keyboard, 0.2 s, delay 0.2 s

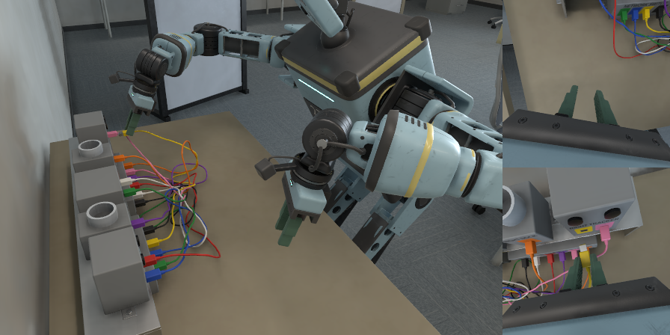R -367 528 1055, -41 89 -20, -43 1 90, 16. L 58 482 546, -30 95 -1, -6 -1 100, 32. Base. Camera 680, 0 53 85, 100 0 0

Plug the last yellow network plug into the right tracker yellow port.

R> a6 f4 s3 x8
